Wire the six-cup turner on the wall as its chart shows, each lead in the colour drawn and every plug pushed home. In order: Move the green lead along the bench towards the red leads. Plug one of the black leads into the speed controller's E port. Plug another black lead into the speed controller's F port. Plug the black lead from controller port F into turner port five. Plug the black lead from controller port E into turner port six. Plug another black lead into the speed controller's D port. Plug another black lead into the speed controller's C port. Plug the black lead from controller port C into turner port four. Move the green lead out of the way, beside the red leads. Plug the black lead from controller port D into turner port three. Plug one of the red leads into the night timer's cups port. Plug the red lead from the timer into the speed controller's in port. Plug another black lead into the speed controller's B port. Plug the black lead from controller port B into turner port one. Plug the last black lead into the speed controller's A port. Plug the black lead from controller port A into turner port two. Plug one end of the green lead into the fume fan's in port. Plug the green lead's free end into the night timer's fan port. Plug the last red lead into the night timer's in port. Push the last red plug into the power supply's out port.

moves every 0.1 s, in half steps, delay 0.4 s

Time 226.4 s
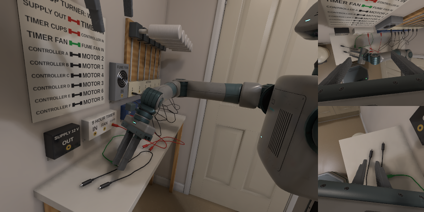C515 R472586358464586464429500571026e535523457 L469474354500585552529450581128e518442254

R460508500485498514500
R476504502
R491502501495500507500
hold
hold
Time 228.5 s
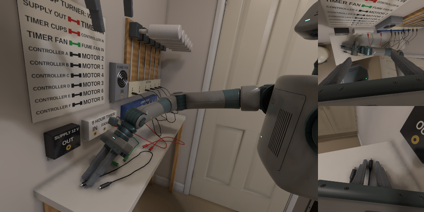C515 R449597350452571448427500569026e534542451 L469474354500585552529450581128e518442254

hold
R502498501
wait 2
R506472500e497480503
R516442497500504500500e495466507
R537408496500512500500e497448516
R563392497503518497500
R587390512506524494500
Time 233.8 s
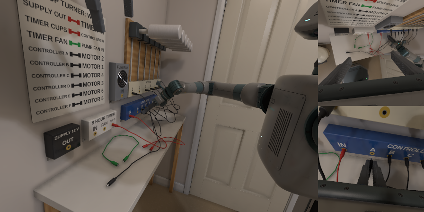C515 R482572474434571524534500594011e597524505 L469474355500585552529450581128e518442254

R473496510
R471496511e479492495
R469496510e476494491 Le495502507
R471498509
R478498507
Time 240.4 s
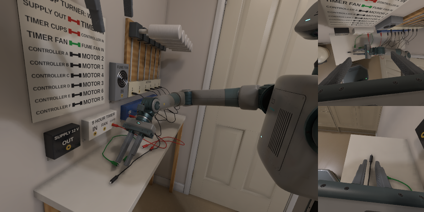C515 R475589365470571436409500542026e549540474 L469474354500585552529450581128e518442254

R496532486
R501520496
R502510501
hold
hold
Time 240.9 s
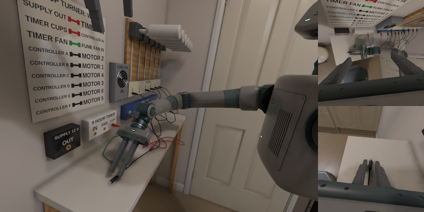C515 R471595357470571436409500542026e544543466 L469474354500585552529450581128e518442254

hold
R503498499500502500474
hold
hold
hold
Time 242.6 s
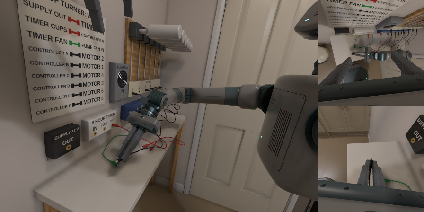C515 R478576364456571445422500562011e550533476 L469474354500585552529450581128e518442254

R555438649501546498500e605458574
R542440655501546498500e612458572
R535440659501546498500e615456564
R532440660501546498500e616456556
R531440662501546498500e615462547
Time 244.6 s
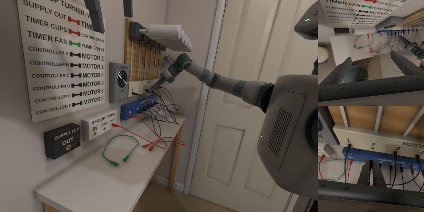C515 R488536474434572522533501595011e600511506 L469474355500585552529450582128e518442254

Re494500498
hold
hold
hold
hold
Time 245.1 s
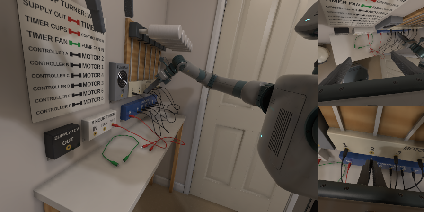C515 R483538475434571524533500594011e596512505 L469474355500585552529450582128e518442254

hold
R501498496
hold
R501498496
hold
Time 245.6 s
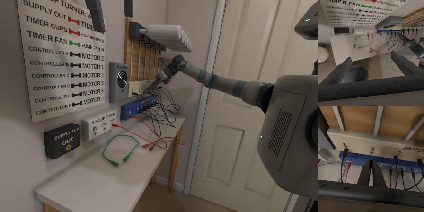C515 R483538475434571524533500594011e596512505 L469474355500585552529450581128e518442254

hold
hold
hold
hold
hold
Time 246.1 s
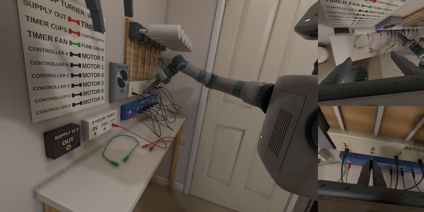C515 R483538475434571524533500594011e596512505 L469474355500585552529450581128e518442254

R491496501
R483496505500502500500
R476496506
R476498506
R476498508
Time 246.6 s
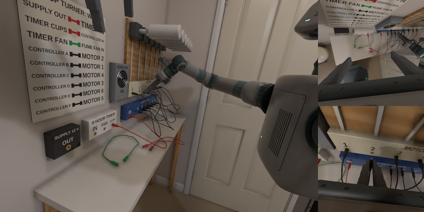C515 R483538475434571524533500594011e596512505 L469474355500585552529450581128e518442254

R474498508
R471496509
R469498510
R473498510
hold
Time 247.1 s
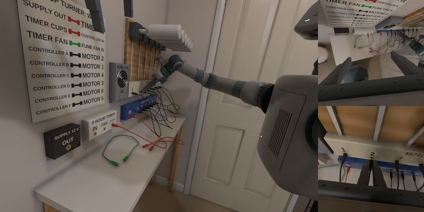C515 R478538477434571524534500594011e592512504 L469474355500585552529450581128e518442254

R495498502
R504498499
R507498498
hold
hold
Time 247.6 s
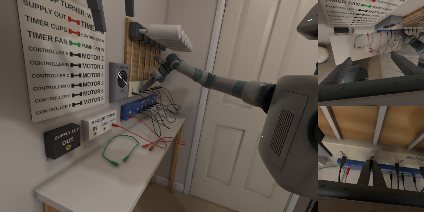C515 R476538477435573524534500594011e589512503 L470474354500585552529450581128e518442254

hold
hold
hold
hold
R501498498500500500512
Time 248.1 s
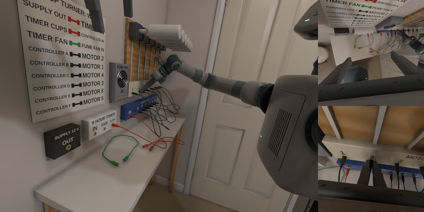C515 R476538477434571524534500594011e591512504 L469474355500585552529450582128e518442254

hold
hold
hold
R506496496
R533482486500496500500
R566466475500490500500e548484515
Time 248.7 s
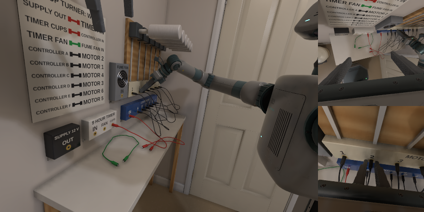C515 R476538477434571524534500594023e591512504 L469474354500585552529450581128e518442254

R602456458500474500500e585482524
R620460439500458500500e607490527
R601484407500444500500e590504521
R567512377498436499503e553514512
R523536351498434499500e498516499
R492544338499434497500
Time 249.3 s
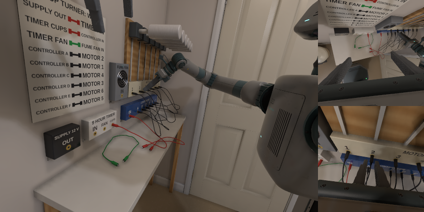C515 R487533473432571519526500596023e603510507 L469474354500585552529450581128e518442254

R473546331500436500500
R469544332500436500500
R471544332498436499500
R472544335498436499500e394528464
R471548337498436499500e388530456
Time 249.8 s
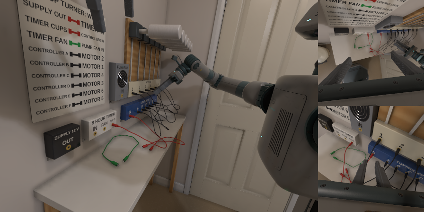C515 R497536450430571491487500599026e606512508 L469474355500585552529450582128e518442254

R468554344499438502500e390534450
R464576368499436502500
R461600401499434502500
R459624443497436501500
R460634475497440501500
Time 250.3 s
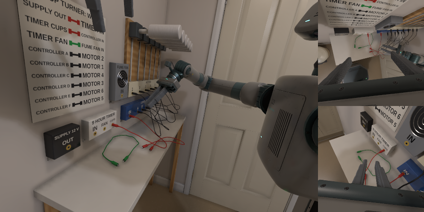C515 R490546415442571461444500583026e586517502 L469474355500585552529450582128e518442254

R464630494497450501500
R473620499499458502500
R481600500501472503500
R489580500501484503500
R497548501
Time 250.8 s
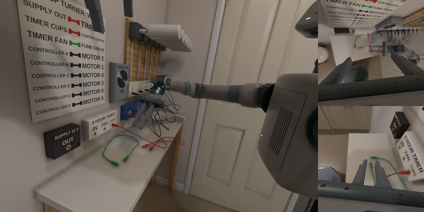C515 R480570396469571437411501545026e567535490 L469474354500585552529450581128e518441254

R502524501
hold
hold
R500498500500500500500
hold
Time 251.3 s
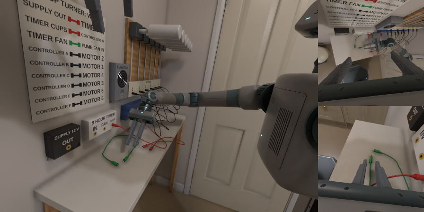C515 R477588396479570432405500530026e564545485 L469474354500585552529450581128e518441254

hold
hold
hold
R495506477
R489516458
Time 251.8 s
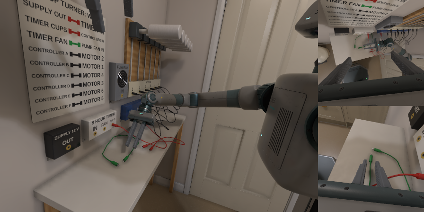C515 R477589396479570432405500530026e564545485 L469474354500585552529450581128e518441254

R487528447
R488534451
R492536468
R498532482
R500520494
hold
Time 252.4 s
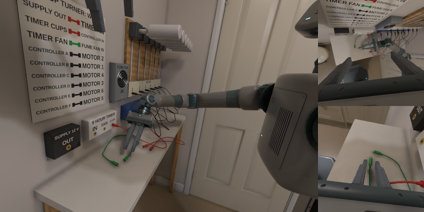C515 R475591391479570432404500530026e561547482 L469474354500585552529450581128e518441254

R502502501
hold
R502498501500500500474
R502498501
hold
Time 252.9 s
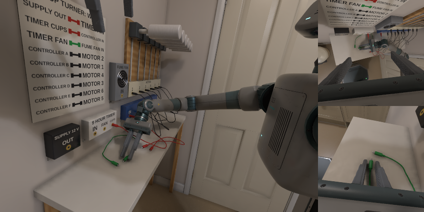C515 R474597386479570432404500530026e559550479 L469474354500585552529450581128e518441254

hold
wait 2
R502470501502506501500
R500442500502514501500
R499412502502532501500
R499400502500548500500
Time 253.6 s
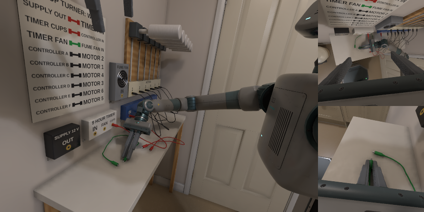C515 R474597387479570432404500530011e559550479 L469474354500585552529450581128e518441254

R500392506498560499500
R500390511498566499500
R502394524497568501500
R501400539497568501500
R501410558497570501500
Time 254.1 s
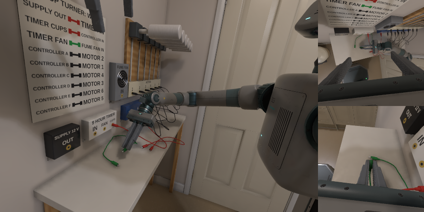C515 R473582387463571440415499552011e561540484 L469474354500585552529450581128e518441254

R502418573498570499500e505454510
R504424584500570500500e505454510
R505426589500570500500e500450506
R505428589500570500500
R505426587500570500500
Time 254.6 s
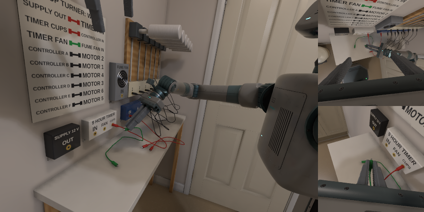C515 R473562396439571464450500586011e563529488 L469474354500585552529450581128e518441254

R505424582502570501500
R504424578502568501500
R493432572501562498500
R481446565501554498500
R466472554501538498500
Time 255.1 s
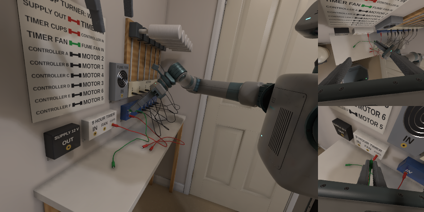C515 R474546415429570498497501600011e562518488 L469474354500585552529450581128e518441254

R456494540502522501500e481488483
R466504524e489500490
Re497500497
R497500503
R502498501500500500500
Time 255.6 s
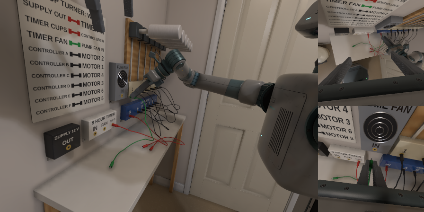C515 R470537427433571522531500595011e557511484 L469474354500585552529450581128e518441254

hold
hold
hold
R495498502500502500500
R485498505
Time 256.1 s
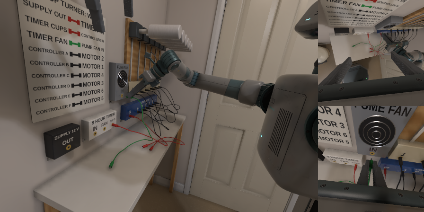C515 R466538429433570524533500594011e556511483 L469474354500585552529450581128e518442254

R478498509501502503500
R478498509
R477498511
R475498510
R473498511
R471498511
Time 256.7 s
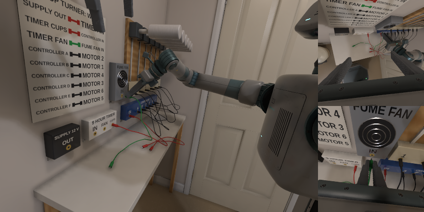C515 R464538430433570524534500594011e555511482 L469474354500585552529450581128e518442254

R473498511
R478498509
R495498502
R504498499
R507498498
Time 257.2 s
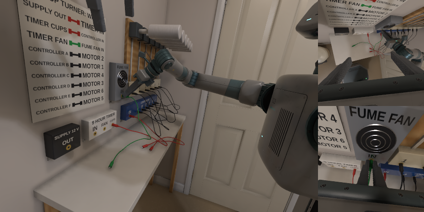C515 R460538431434571524534500594011e553511481 L470474354500585552529450581128e518442254

hold
hold
hold
hold
hold
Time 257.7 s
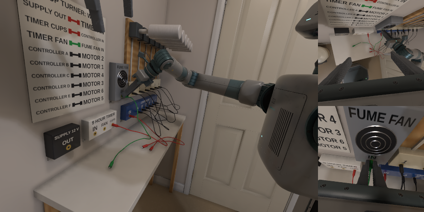C515 R459538432433570525534500594011e553511481 L469474354500585552529450582128e518442254

hold
R503498499498500499512
hold
hold
hold
R505496498
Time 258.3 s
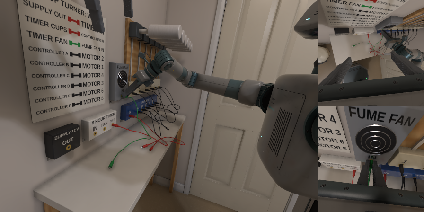C515 R459538432433569525534500594011e554511481 L469474354500585552529450581128e518442254

R529476489500496500500
R559454478500488500500
R591442465501470498500
R613450451499452496500
R621478435500440494500e570494555
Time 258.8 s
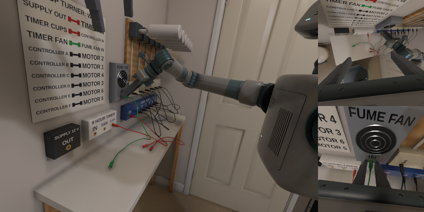C515 R460537431433570524534500594023e554511481 L469474354500585552529450581128e518442254

R614512424501434492510e565514551
R583548411501430492500e545534535
R548576400501428492500
R514598390501428492500
R493612387501428492500
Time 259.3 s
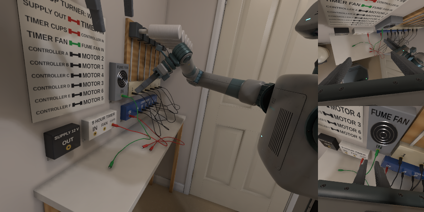C515 R479529422430571506508500600028e563508488 L470474354500585552529450581128e518442254

R484618384501430492500
R477618386502430494500
R465616394502430494500
R448610407503430497500
R426604423503430497500
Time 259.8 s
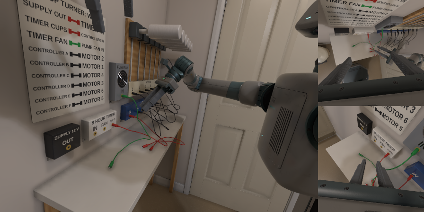C515 R486547401440575473458499591033e566518491 L469474354500585552529450581128e518441254

R410598438503432497500
R409592453503440499500
R420584463503450499500
R443576475502466501500
R467566486502480501500
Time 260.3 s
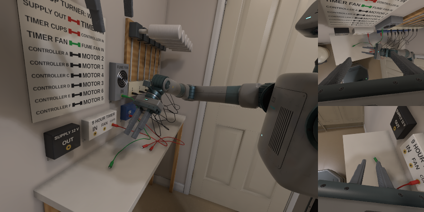C515 R476571381464579450419500559033e555533480 L469474354500585552529450582128e518441253

R485546495
hold
hold
hold
hold
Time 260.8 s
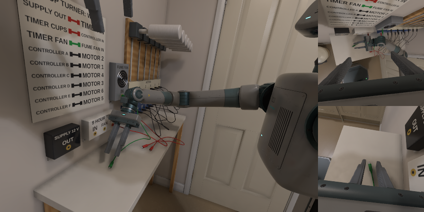C515 R462588374481580443405501532033e543541465 L469474354500585552529450581128e518441253

hold
hold
hold
R503498503
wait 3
R502520501499498502500
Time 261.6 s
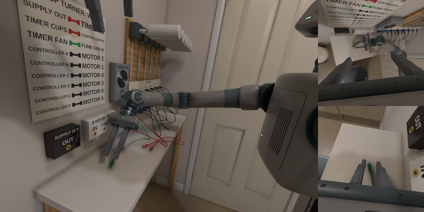C515 R461589374481580443405500532033e542543463 L469474354500585552529450581128e518441253

R502538501
R502548501
R500540500
R502526501
hold
hold
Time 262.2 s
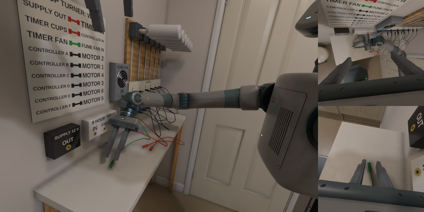C515 R461592375481580443405500531033e543544463 L469474354500585552529450581128e518441253

hold
R502498501500500500467
hold
hold
hold
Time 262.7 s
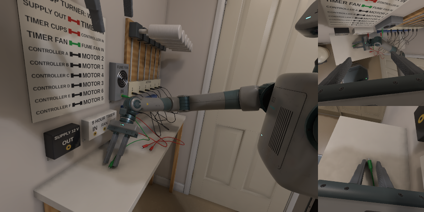C515 R461598375481580443405500531033e544548463 L469474354500585552529450581128e518441253

hold
hold
hold
hold
R507474498500508500500
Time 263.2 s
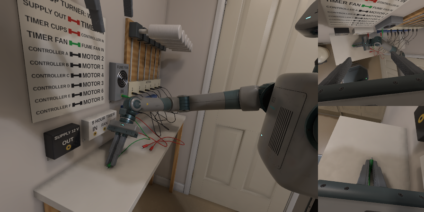C515 R461598375481580443405500531011e544548463 L469474354500585552529450581128e518441253

R510452497500518500500
R517434495500534500500
R522434493500548500500
R525436494500560500500
R527438497500564500500
R520438503498566499500
R514438509498568499500
R507438515498568499500e483466490
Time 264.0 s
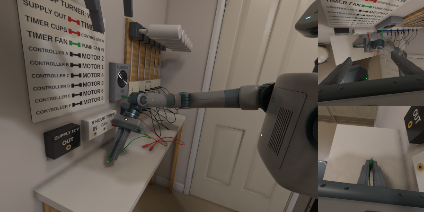C515 R463590374472580447412500547011e545543467 L469474354500585552529450581128e518441253

R503436522500568500500e475462481
R498442529500568500500e473464475
R495448537500570500500e472470471
R494464547500570500500e473476469
R494476557502570501500
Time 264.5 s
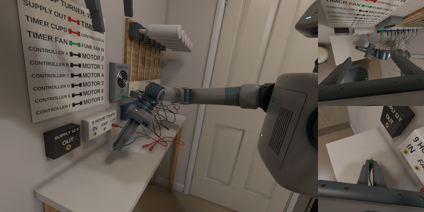C515 R466577375451580465443500582011e545536469 L469474354500585552529450581128e518441253

R494490564502568501500
R491498567502566501500
R481510565500558500500
R470520559500548500500
R458524551500532500500
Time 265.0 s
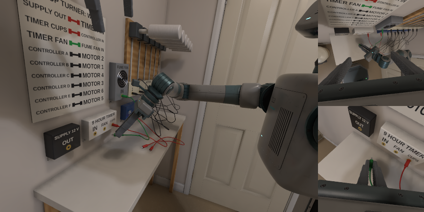C515 R465568383440580493489501599011e539530464 L469474354500585552529450581128e518441254

R455524537502518501500
R465516521
hold
R497500503499500502500
hold
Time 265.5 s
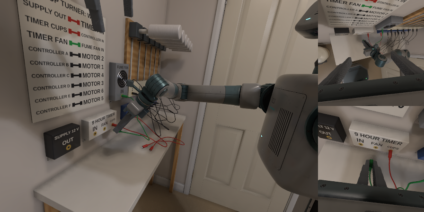C515 R459571397443580518530500595011e536531458 L469474354500585552529450581128e518442254

hold
hold
R494498504500502500500
R484498509
R480496510500504500500
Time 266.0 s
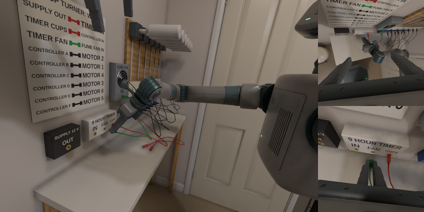C515 R455572398443580519532500595011e536532458 L469474354500585552529450581128e518442254

R477496511
R477496511
R474498512
R473498511
R470498513
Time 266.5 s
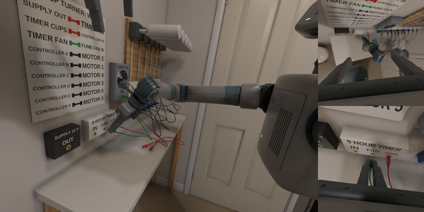C515 R453572399443580520533500595011e536531457 L469474354500585552529450581128e518442254

R473498511
R480498510501500504500
R494498504
R506498502
R506498500
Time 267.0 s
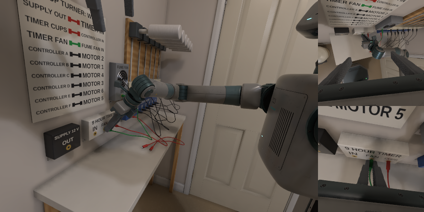C515 R449572401444581520533500594011e535531456 L470474354500585552529450581128e518442254

hold
R506496500
hold
hold
hold
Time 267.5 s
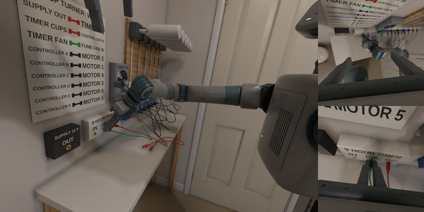C515 R448572401443580520533500594011e535531456 L469474354500585552529450581128e518442254

R504498501
R502498501500500500512
hold
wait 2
R506494500
R531474492
